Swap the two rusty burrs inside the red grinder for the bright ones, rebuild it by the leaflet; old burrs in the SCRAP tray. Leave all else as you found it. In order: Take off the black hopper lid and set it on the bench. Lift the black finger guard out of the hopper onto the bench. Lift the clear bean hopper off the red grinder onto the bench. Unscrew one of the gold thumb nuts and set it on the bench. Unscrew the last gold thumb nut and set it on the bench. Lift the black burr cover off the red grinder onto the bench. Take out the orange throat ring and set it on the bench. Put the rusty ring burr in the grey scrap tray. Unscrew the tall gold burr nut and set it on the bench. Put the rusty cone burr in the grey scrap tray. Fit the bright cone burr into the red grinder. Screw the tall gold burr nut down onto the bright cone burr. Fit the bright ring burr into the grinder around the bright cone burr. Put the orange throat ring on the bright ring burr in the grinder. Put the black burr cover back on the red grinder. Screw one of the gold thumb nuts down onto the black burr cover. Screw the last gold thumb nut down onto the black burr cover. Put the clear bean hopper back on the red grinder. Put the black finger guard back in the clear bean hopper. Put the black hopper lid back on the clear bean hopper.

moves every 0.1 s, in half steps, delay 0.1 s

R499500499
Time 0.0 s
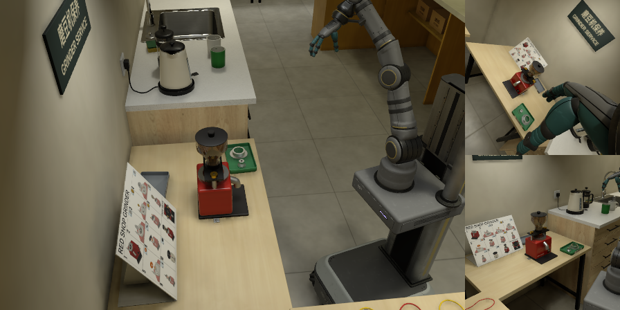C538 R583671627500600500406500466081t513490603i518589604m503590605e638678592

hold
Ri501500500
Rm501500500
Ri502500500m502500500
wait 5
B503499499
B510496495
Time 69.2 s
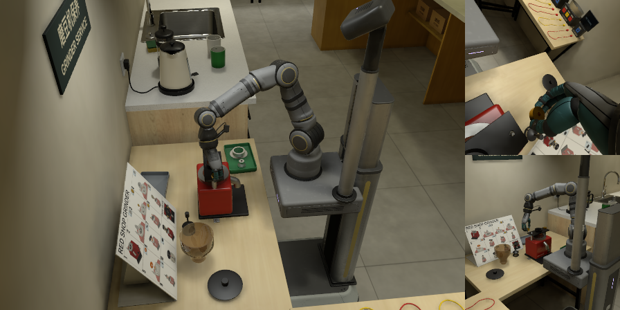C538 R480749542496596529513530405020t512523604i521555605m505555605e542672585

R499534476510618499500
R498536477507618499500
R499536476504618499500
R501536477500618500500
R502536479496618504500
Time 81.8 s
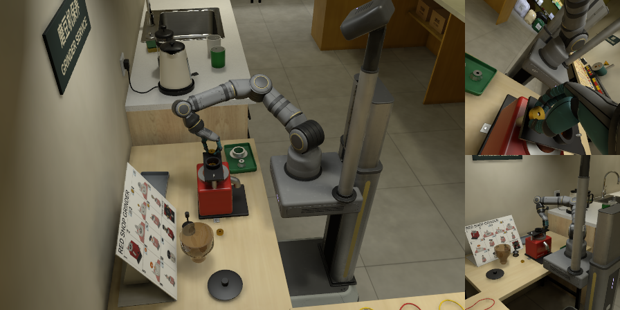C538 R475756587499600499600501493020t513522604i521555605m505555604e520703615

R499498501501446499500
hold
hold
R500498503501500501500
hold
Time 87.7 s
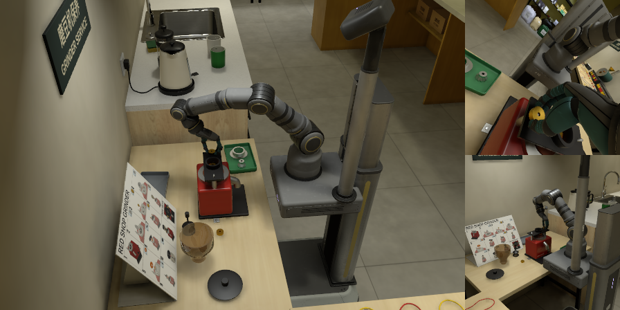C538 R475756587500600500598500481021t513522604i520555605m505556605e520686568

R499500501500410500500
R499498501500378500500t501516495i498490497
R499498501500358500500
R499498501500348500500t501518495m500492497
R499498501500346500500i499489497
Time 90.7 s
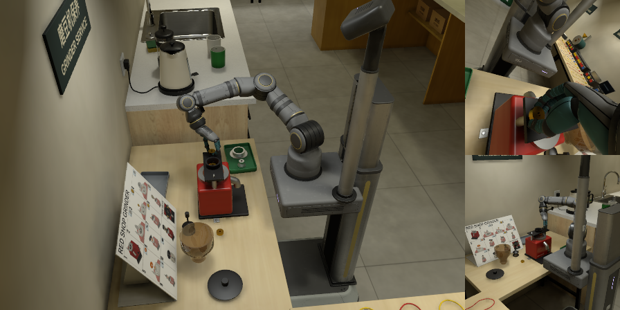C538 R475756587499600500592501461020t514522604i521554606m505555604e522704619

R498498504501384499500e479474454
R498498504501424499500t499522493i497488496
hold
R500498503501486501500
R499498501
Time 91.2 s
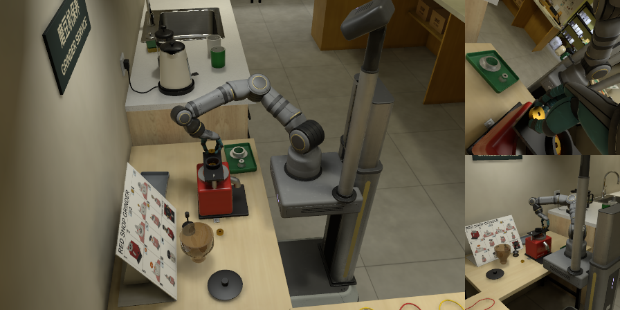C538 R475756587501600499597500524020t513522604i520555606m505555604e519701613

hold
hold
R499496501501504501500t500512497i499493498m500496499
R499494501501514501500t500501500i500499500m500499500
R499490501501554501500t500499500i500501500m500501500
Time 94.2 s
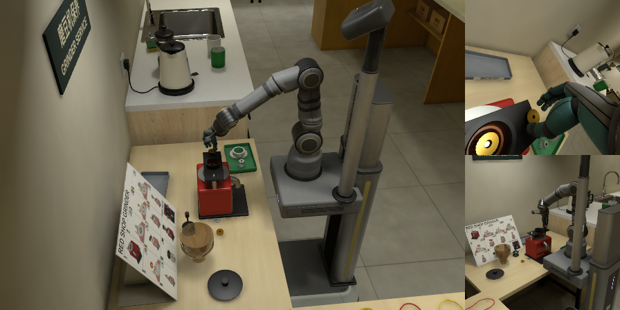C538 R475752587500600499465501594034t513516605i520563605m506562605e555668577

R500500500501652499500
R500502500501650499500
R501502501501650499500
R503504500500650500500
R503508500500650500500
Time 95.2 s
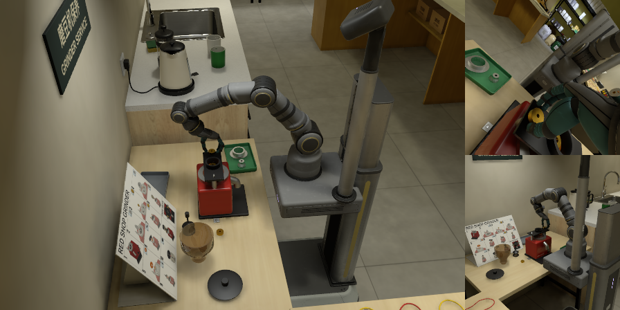C538 R475756587501600500600499492034t513516605i520563605m506562605e521684572

hold
hold
hold
R501498501
Rt500502500m500499500
Rt500506500i500496500m500495500
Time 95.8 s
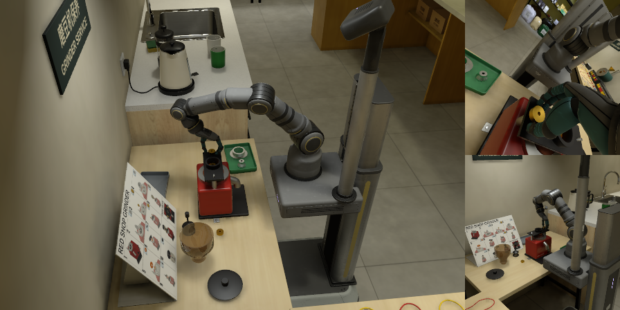C538 R475756587499600500598501481033t513516605i520563605m506561605e521686568

hold
Rt500505500i500496500m500495500
Rt499500500i500496500m500495500
Ri500496500m499500500
Ri500496500m500501500
Rt500504499i500499500m500498499
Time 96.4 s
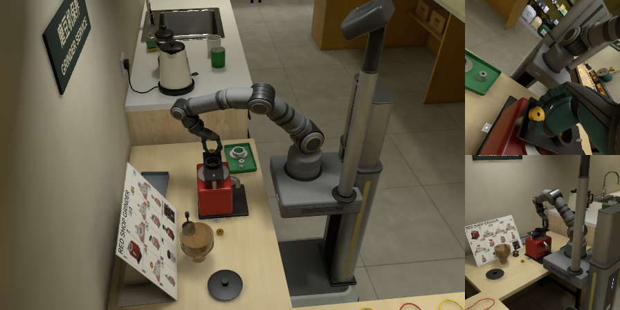C538 R475756587499600500598501481023t513521604i520556605m506556605e521686568

Rt501513497i500496499m500493498
Rt502518495i499494498m500491497
Ri499493498
R499500501500480500500i499493498m499491497
R499500501500450500500
R499500501500410500500t500515496
R500500503500378500500m500492497
R500500503500358500500
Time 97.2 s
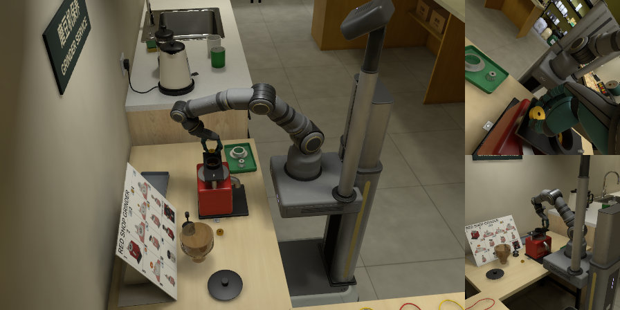C538 R475756587499600500599501512021t514522604i520556605m505556605e523684566

R499498501501348499500
R499498501501346499500
R499498501501344499500
R499498501500344500500t501517495i499493498m500491497
R499500501500346500500t501520494i499492498m500490497
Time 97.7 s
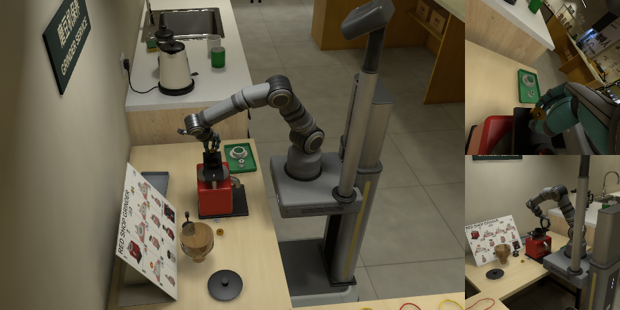C538 R475756587500600499537501593021t513522604i520555605m505556605e541673567

R497500503500346500500t501522493i499491497m500489496
R497500503500346500500
R499500501500344500500
R499500501500346500500
R499500501500356500500
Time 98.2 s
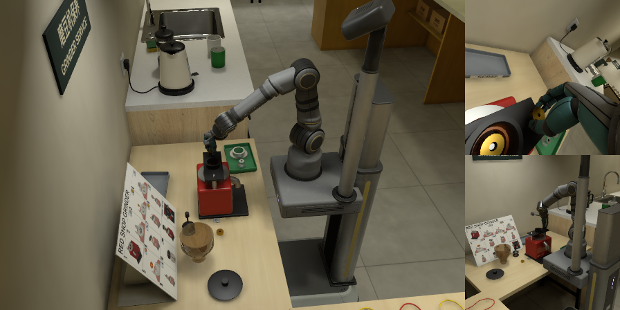C538 R475756587501600499433501574021t513522605i520555605m506555605e562668581

R499498501500370503500e550508571
R497496503500380503500
R496494504500382503500e520546659
R497496503501374501500
R497500503500364500500
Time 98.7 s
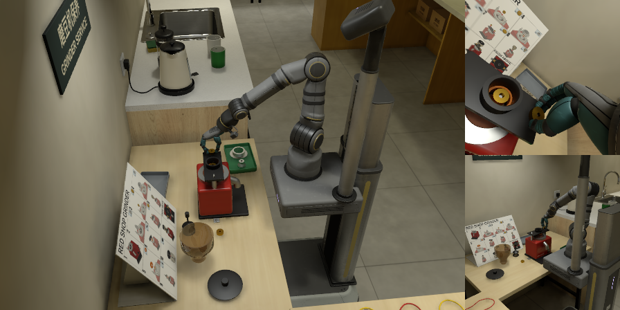C538 R475755587500600500400500492021t513522605i520555605m506555605e570673605

R497502503499354499500
R497502503500348497500
R497502503501346499500
R497502503500344500500
R499500501500344500500e368574505
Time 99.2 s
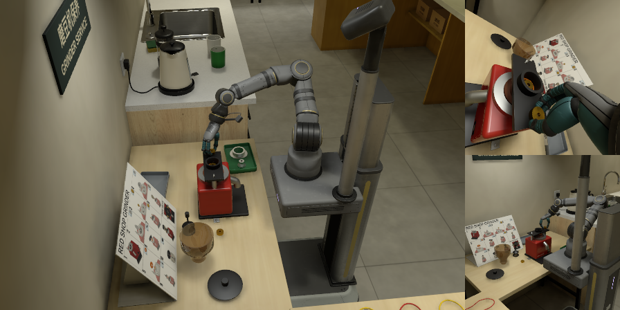C538 R475755587500600501456501410021t514522605i520555604m506555605e555705637

R499500501500344500500e365532470
R499500501501344499500e372502444
R497500503501344499500e380484426
R497498503501344499500e394474415
R498498504501344499500
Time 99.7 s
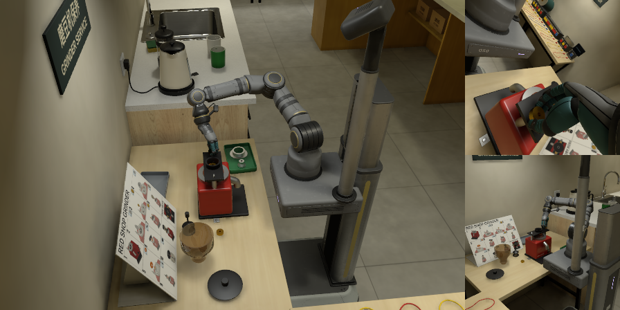C538 R475756587499600500561500421021t514522605i520555604m506555605e529707627

R498498504500344500500e430486428
R498496504501356499500e454472433
R497492503503376500500e478452438
R499490501503412500500e493454454
R499488501e501466472
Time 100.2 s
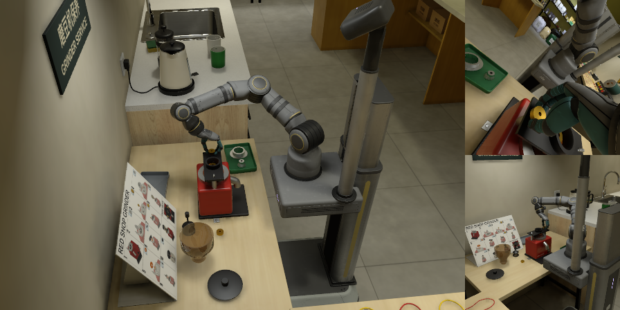C538 R475756587500600499599500510021t514522605i520555604m506555605e520701614

R499478501501480501500e508472482
R499464501e512466478
R500444506501502501500e520450468
R501426513501510501500t499519493i499493498m499490496e527432450
R503444535501534501500t499517495i499494499m499491497e531440463
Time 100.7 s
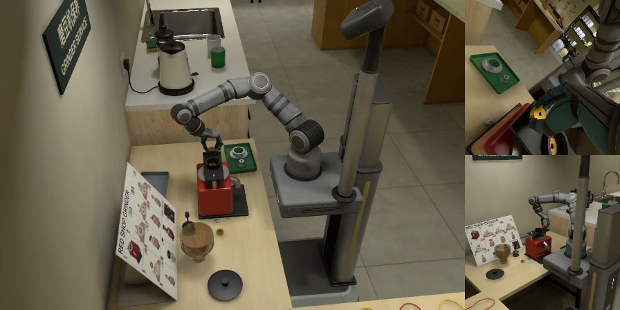C538 R475751587500600500597500524021t513522605i520555605m506556605e522693608

R506490565500566500500t499518494m499490496e528470498
R508534582500594500500t500520493i499492498m500489495e524500535
R507558584500612500500t501521493m500488495e526522563
R506558568500618500500
R507554554500620500500t502521493
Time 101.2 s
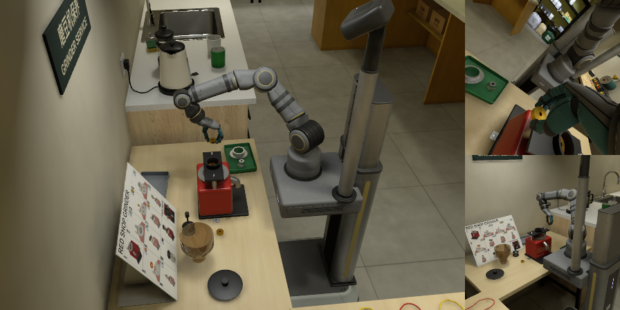C538 R476752600499600500596501471020t512523604i520555605m506556606e528692613

R507546546500622500500
R504542540500622500500
R504544537500622500500
R504552534500620500500
R503574533500618500500
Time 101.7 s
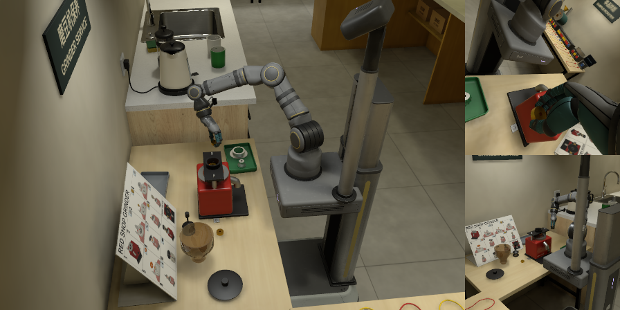C538 R477762609500600501540501408020t512523604i521555605m506556606e539691622

R503600533500614500500
R502626528500598500500
R502642523500576500500t503521493m499487495e525548548
R501646513500550503500e505564550
R501642507501530501500e495580551
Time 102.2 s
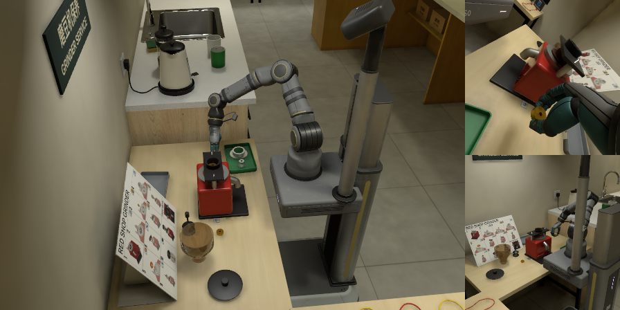C538 R478785615501600500470501405020t512523604i521555605m506556606e547697630

R501620501501516501500e493578542
R500594500e489566529
R500560500
R499532499
hold
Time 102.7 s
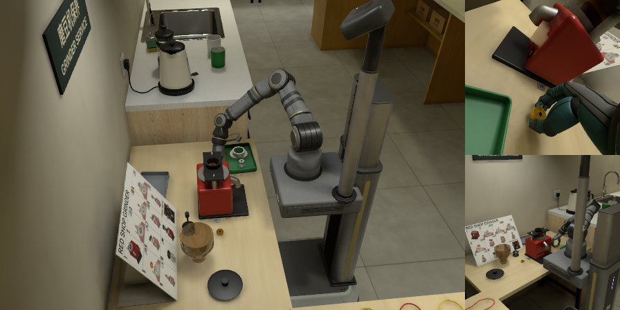C538 R478806616500600500460500408020t513523604i521555605m506556606e545709636

hold
hold
R500498500
Rt503520494m499488495
Rt501510498i499496499m499494498
Rt499500500i500501500m501500500
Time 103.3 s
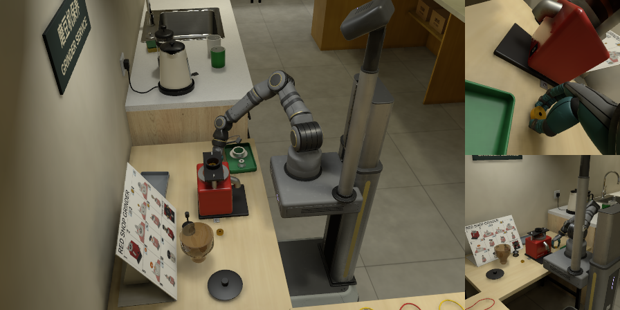C538 R478807615500600501460501408021t513523604i521555605m506556605e545709636

R500498500t499499500m500501500
Rt500499500i500502500m500502500
Rt500499500i500502500m500502500
Rt500497500i500503500m500503500
Rt500492499i500509500m500508499
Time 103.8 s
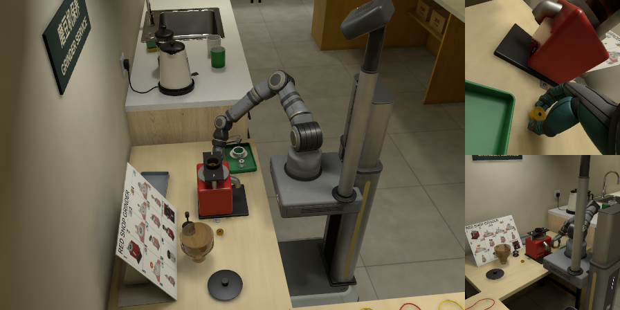C538 R478807615500600501460501408026t513520605i521558605m506559606e545709636

hold
hold
Rt500498500
R499494499t500498500i499502500m500502500
R499478499t500493500i499508500m499507500
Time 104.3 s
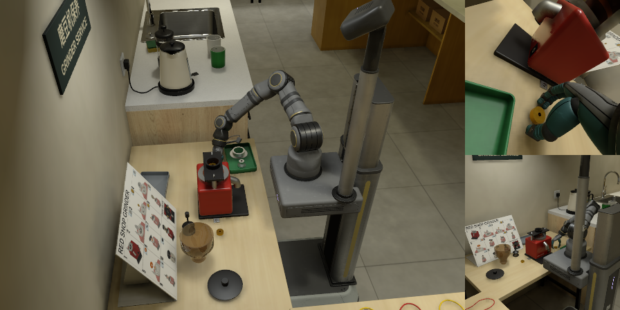C538 R478807616500600501460501408042t513512604i521566605m506566605e545709636

R499456499t500487500i500513500m499513500
R499434501t500485500i500514500m500514500
R499416501
R500396500t500495500e526438473
R500378500e530430464
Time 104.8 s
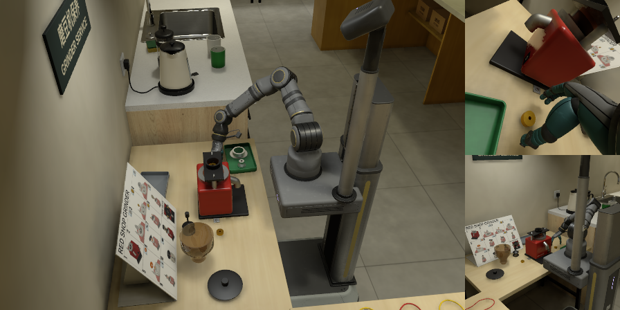C538 R478796616500600501460501408073t513497604i520582605m506582605e549701633

R499364496e531426457
R500360492e533430453
R501358483e532434449
R500362473e530436444
R497366456499502499500e526438437
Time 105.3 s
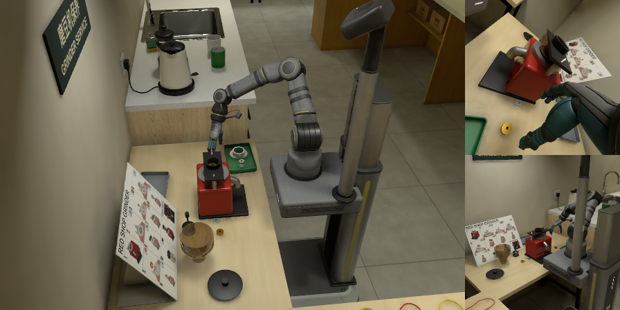C538 R478768614500600501460501408074t513496604i520582605m506582605e556686623

R497376438499504499500
R495394412497506500500
R495416392499508501500
R495444374499508501500e514454418
R495468365500510500500
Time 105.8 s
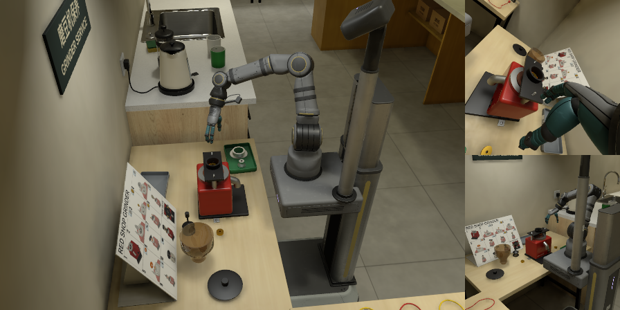C538 R478745598500600501457500410074t513496604i520582605m506582605e560675608

R495486365499510499500
R496498375499508499500
R498508401499506499500
R498514431
R499512463
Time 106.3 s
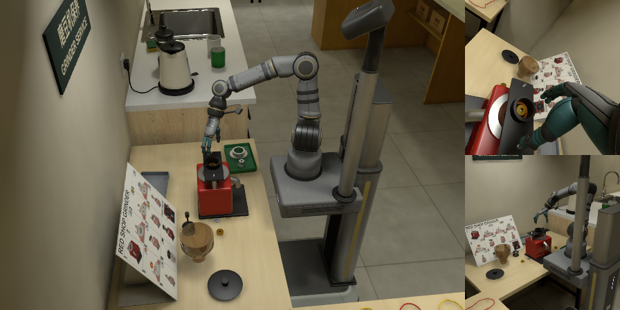C538 R477743573500600501452501413074t513496604i520582605m506582605e560670596

R499506484499502501500
hold
hold
R499500501
hold
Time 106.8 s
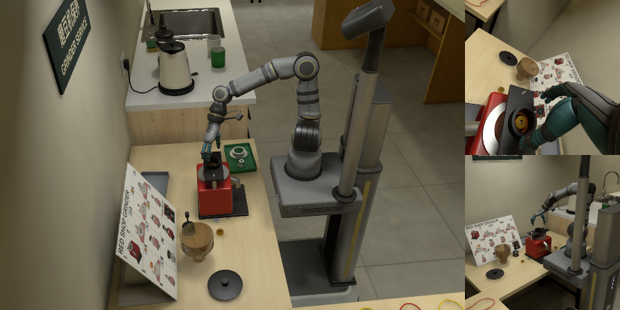C538 R477744570500600500451500413074t513496604i520582605m506582605e560670596

hold
R499504501t500501500i500499500m500499500
R499522501t500506500i500495500m500494500
R499546501i500495500
R497560500t500505500i500495500m500494500
R499562501t500505500i500495500m500495500
